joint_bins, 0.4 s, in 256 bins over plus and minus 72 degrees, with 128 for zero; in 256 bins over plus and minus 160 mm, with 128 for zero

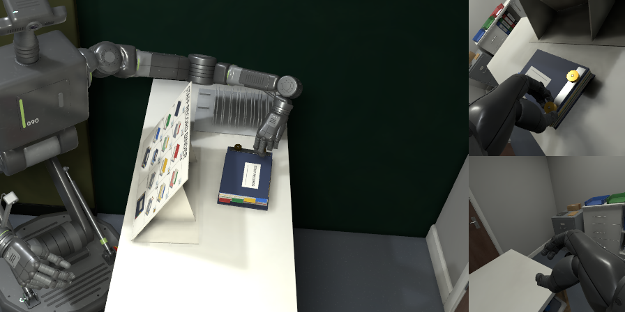R joints 96 67 -99 113 14 -24 132, 590 -206 201, 46 71 -53, 89 -35 29, 35, tips 15 22 124, 24 72 125, 7 72 125, -10 40 66, -21 39 60. L joints 45 67 -18 55 99 -99 -89, 425 570 55, 0 0 -100, -36 93 0, 14, tips 20 -32 124, 24 -62 125, 5 -60 124, -10 -43 56, -22 -42 51. Torso joints 232. Base. Camera 1427 -524 1383, -53 51 -68, 63 77 9

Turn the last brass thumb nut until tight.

128 128 128 128 128 128 128 93 128 128 128 128 128 128 128 128 128 128 128 128 128 128 128 134 125 125 123 125 122 120 1 126 128 128 128 128 128 128 128 128 128 128 128 128 128 128 128 128 128 128
